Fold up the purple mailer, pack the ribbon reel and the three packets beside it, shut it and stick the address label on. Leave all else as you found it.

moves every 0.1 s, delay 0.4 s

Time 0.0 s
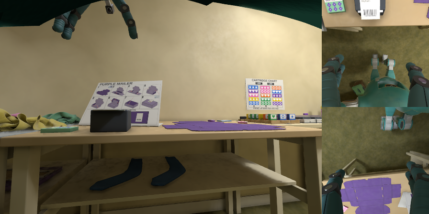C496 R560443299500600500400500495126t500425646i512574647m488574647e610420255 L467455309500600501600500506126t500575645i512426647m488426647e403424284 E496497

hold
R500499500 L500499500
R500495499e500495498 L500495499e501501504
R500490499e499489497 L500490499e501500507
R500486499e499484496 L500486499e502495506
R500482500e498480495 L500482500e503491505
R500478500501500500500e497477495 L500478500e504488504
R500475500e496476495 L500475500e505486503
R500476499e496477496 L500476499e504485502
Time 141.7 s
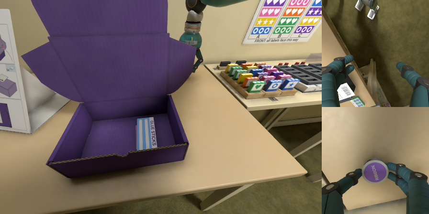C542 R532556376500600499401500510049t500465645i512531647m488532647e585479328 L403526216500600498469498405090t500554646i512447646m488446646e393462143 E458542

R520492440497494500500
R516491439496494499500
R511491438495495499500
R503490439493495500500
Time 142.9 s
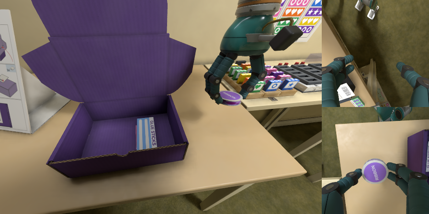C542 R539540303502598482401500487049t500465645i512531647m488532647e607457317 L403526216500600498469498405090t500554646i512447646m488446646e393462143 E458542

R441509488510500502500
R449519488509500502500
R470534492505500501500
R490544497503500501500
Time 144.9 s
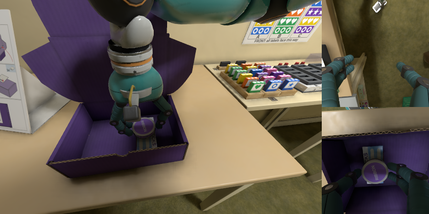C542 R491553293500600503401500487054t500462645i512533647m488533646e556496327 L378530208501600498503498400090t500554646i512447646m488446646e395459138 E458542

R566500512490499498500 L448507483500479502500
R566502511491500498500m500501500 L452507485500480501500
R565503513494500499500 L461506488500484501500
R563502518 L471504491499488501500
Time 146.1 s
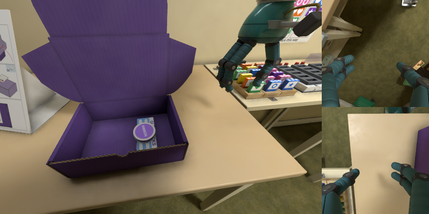C542 R553536313501599489402499483067t500457645i512541647m488542646e611434306 L328536193500600500567500426090t500554646i512447646m488446646e390472153 E458542

hold
hold
B499501497
B497506488
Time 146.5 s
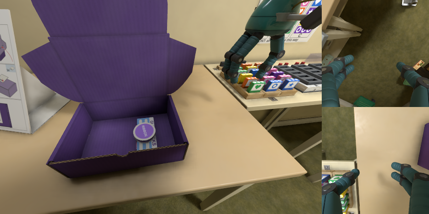C542 R556534317501600493402500481067t500457645i512541647m488542646e611429303 L328536193500600500567500426090t500554646i512447646m488446646e390471152 E458542

B494512475
B491518462
B488523450
B486527441
B484531434
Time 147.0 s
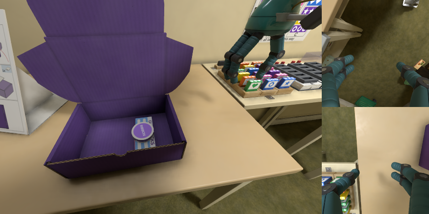C542 R556535317501600493402500481067t500457645i512541647m488542646e610429304 L328536193500600500567500426090t500554646i512447646m488446646e391471151 E458542

B483533429
B483535427
B484535427
B484533429
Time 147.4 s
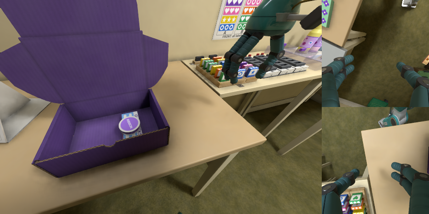C542 R556534317501600493402500481067t500457645i512541647m488542646e609429307 L328536193500600500567500426090t500554646i512447646m488446646e392471151 E458542

B485530435
B487527443
B489522452
B491517462
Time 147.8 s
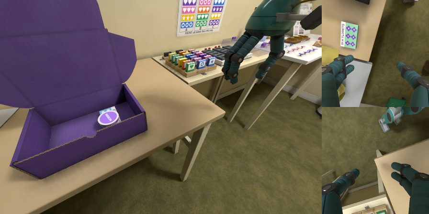C542 R556534317501600493402500481067t500457645i512541647m488542646e611429303 L328536193500600500567500426090t500554646i512447646m488446646e390472153 E458542

B494511475
B497505488
hold
hold
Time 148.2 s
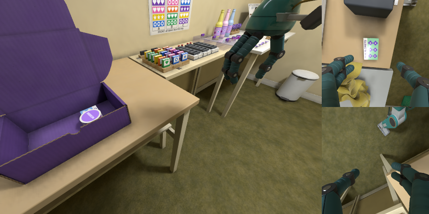C542 R556534317501600494402500481067t500457645i512541647m488542646e610429306 L328536193500600500567500426090t500554646i512447646m488446646e391472152 E458542

hold
hold
hold
E512499
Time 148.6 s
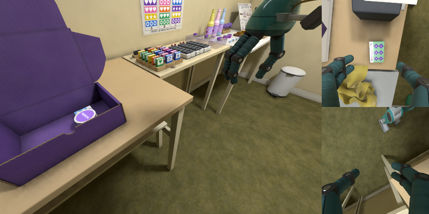C542 R556534317501600493402500481067t500457645i512541647m488542646e611429303 L328536193500600500567500426090t500554646i512447646m488446646e390471153 E458542

E538496
E571493
E600490
E616489
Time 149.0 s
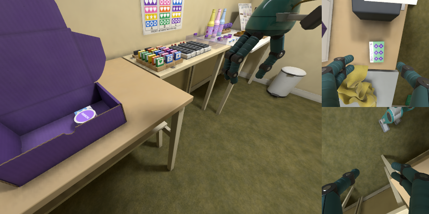C542 R556534317501600493402500481067t500457645i512541647m488542646e611429303 L328536194500600500567500426090t500554646i512447646m488446646e390471153 E458542

E615489
E596491
E563494
hold
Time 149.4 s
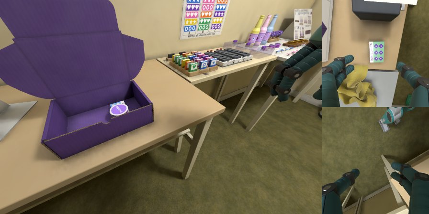C540 R581535295499600493401500512067t500457645i512541647m488542646e629430264 L326537248500600500541500409090t500554646i512447646m488446646e372472190 E476540

hold
hold
hold
hold
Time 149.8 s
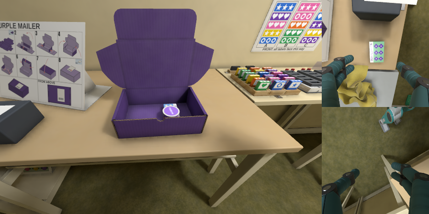C538 R600536260497600494412500548067t500457645i512541647m488542646e633431214 L345537310500600500505500400090t500554646i512447646m488446646e367473239 E498538

hold
R500499500t500503500i500497500m500497500 L499515499500499500500
R500498500t500511500i500489500m500489500 L497531497500498500500
Rt500512500i500488500m500488500 L496540496500498500500
Rt500512500i500488500m500488500 L496539497500498501500
Rt500508500 L497535496500498501500
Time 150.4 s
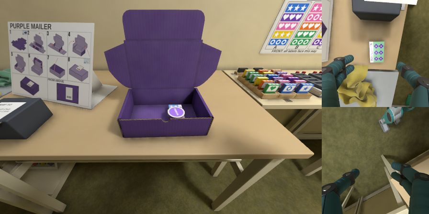C538 R601536256496600494414500552067t500457645i512541647m488542646e632431209 L349538317500600500500500400090t500554646i512447646m488446646e368473245 E500538

Rt500504499i500497499m500497499 L498528497500498500500
Rt500503500i500497500m500497500 L498516498
Rt500501500i500499500m500499500 L499505500
Rt500504500i500497500m500497500
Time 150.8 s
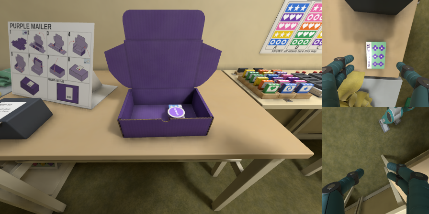C538 R601535256496600494414500552045t500469645i512531647m488531647e632430208 L348553316500600500503500400090t500554646i512447646m488446646e369481246 E500538

Rt500501500i500499500m500500501
Rt500503499i500497499m500497499
Rt500501500i500498500m500497500 Lt500497500i500504500m500504500
Rt500503500 L500502500t500489500i500512500m500512500
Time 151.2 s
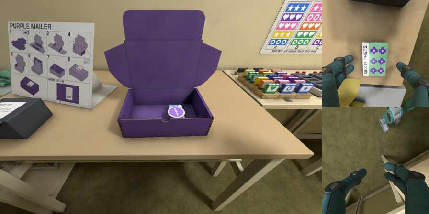C538 R601535256496600494414500552037t500473645i512527646m488527646e632430208 L347561315500600500505500400090t500554646i512447646m488446646e371485247 E500538

Rt500505499i500496499m500496499 L499504500500501500500t500494501i500506501m500506501
Rt500500501i500499500m500499500 L499506500t500500499i500503500m500503500
L500505501t500496500i500504500m500504500
Rt500497501i500501501m500501501 L500505500t500493500i500510500m500510500
L500506500500501500500t500499500i500504500m500504500
L500506500t500498500
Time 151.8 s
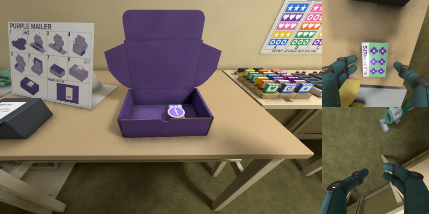C538 R601535256496600494414500552028t500478645i512523646m488523646e632430208 L347562315500600500504500400076t500547646i512454647m488454646e371485247 E500538

L500505500
L500500500
Li500497500
hold
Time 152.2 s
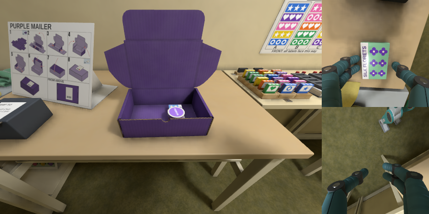C538 R601535256496600494414500552030t500476646i512523647m488523647e632430208 L346564315500600500504500400066t500543646i512460647m488460647e372487248 E500538

hold
hold
hold
L500501500t500495500i500505500m500505500
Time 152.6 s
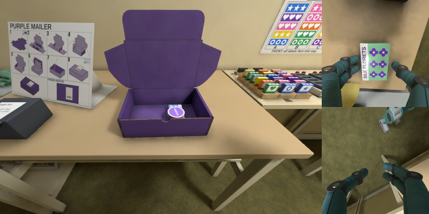C538 R601535256496600494414500552030t500476646i512523647m488523647e632430208 L347565315500600500503500400067t500543646i512460646m488459646e372487248 E500538

L500502500
Lt500495500m500505500
Lt500495500i500505500m500505500
Lt500495500i500505500m500505500
Lt500495500i500505500m500505500
Lt500495500i500505500m500505500
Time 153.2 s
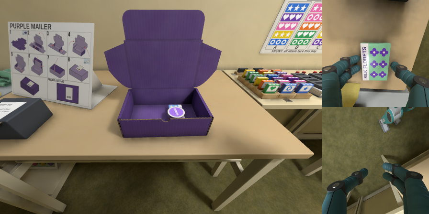C538 R601535256496600494414500552030t500476646i512523647m488523647e632430208 L346565316500600500503500400064t500541646i512459646m488460646e372487248 E500538

Lt500500499i500500501m500505500
Lt500497499i500502500m500502500
Lt500493498i500505499m500504499
Lt500491498
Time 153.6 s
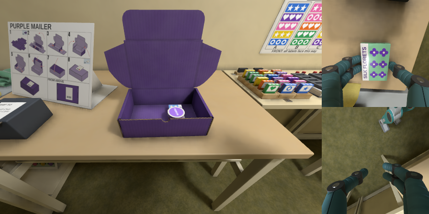C538 R601535256496600494414500552030t500476646i512523647m488523647e632430208 L346565316500600500503500400055t500536646i512464646m488464646e372487248 E500538

L500500499t500492499
L500487499i500505500m500505500
L500471500
L500453501t500494499
L504445501
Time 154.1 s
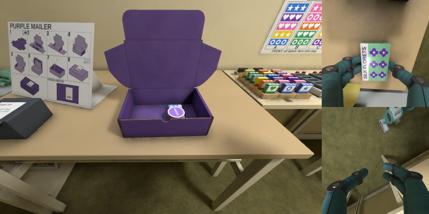C538 R601535256496600494414500552030t500476646i512523647m488523647e632430208 L346565316500600500503500400052t500534645i512464646m488465646e372487248 E500538

L520452502
L540466503500501500500
L554480504
L560490504500501499500e499494499
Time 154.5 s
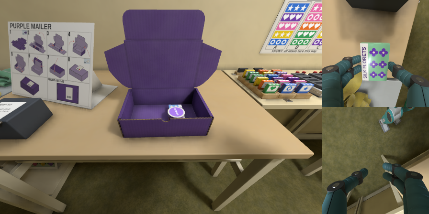C538 R601535256496600494414500552030t500476646i512523647m488523647e632430208 L347550315500600500503500400052t500533645i512464647m488465647e369481245 E500538

L563496504e502498505
L564498503500502499500
L564500504
L563501504
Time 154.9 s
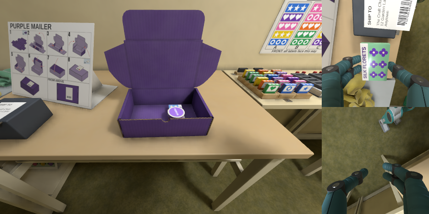C538 R601535256496600494414500552030t500476646i512523647m488523647e632430208 L362537316499600500502500400052t500533645i512464647m488465647e366473241 E500538

L564501504499501500500
L564501504499502500500
L564501504500502499500
L564501503500502499500
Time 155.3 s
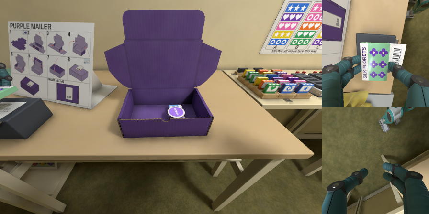C538 R601535256496600494414500552030t500476646i512523647m488523647e632430209 L394535317500600501500501400052t500533645i512464647m488465647e368474245 E500538

L563501504
L564502504500501500500e533510532
L564502505
L563501505500501500500
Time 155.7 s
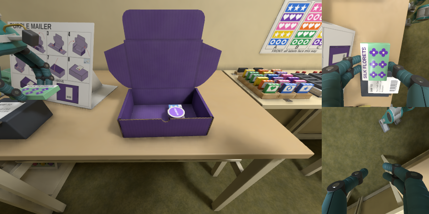C538 R601535256496600494414500552030t500476646i512523647m488523647e632430208 L422536318500600500497500400052t500533645i512464647m488465647e376481256 E500538

L563502506500502499500
L563503507
L562504508
L561508508501500500500
